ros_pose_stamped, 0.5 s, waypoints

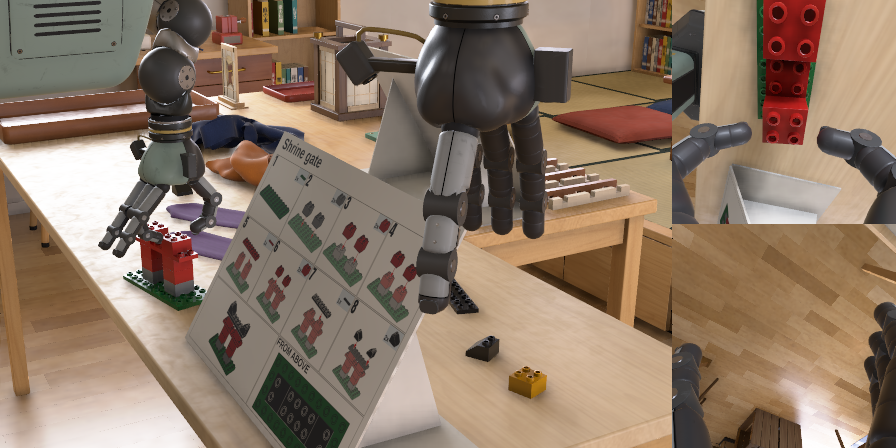R 202 -504 1115, 1 -1 -100, 82 58 0, 126, tips 0 -75 145, 23 74 147, 0 74 147, -23 74 147. L 279 269 870, -1 -1 -100, 99 17 -1, 45, tips 0 33 129, 23 -100 132, 0 -30 131, -23 -102 130. Base. Camera -175 -981 1336, 47 82 -32, 87 -50 -1
right_pose: {position: {x: 0.2020, y: -0.5035, z: 1.1146}, orientation: {x: 0.460, y: 0.888, z: 0.000, w: 0.006}}
right_gripper: {position: 0.1261}
right_thumb: {thumb_x: 0.0000, thumb_y: -0.0753, thumb_z: 0.1451}
right_index: {index_x: 0.0230, index_y: 0.0736, index_z: 0.1467}
right_middle: {middle_x: 0.0000, middle_y: 0.0736, middle_z: 0.1467}
right_ring: {ring_x: -0.0230, ring_y: 0.0736, ring_z: 0.1467}
left_pose: {position: {x: 0.2792, y: 0.2686, z: 0.8696}, orientation: {x: 0.646, y: 0.763, z: -0.007, w: 0.000}}
left_gripper: {position: 0.0453}
left_thumb: {thumb_x: 0.0000, thumb_y: 0.0326, thumb_z: 0.1287}
left_index: {index_x: 0.0230, index_y: -0.0996, index_z: 0.1319}
left_middle: {middle_x: 0.0000, middle_y: -0.0303, middle_z: 0.1306}
left_ring: {ring_x: -0.0230, ring_y: -0.1018, ring_z: 0.1297}
base: {forward: 0.0000, left: 0.0000, turn_left: 0.000}

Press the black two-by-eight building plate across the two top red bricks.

right_pose: {position: {x: 0.2021, y: -0.5038, z: 1.1144}, orientation: {x: 0.460, y: 0.888, z: 0.000, w: 0.006}}
left_pose: {position: {x: 0.3422, y: 0.2326, z: 0.8935}, orientation: {x: 0.691, y: 0.723, z: -0.005, w: 0.004}}
left_gripper: {position: 0.0451}
left_thumb: {thumb_x: 0.0000, thumb_y: 0.0325, thumb_z: 0.1288}
left_index: {index_x: 0.0230, index_y: -0.1028, index_z: 0.1295}
left_middle: {middle_x: 0.0000, middle_y: -0.0302, middle_z: 0.1307}
left_ring: {ring_x: -0.0230, ring_y: -0.1026, ring_z: 0.1299}
base: {forward: 0.0001, left: 0.0000, turn_left: 0.000}
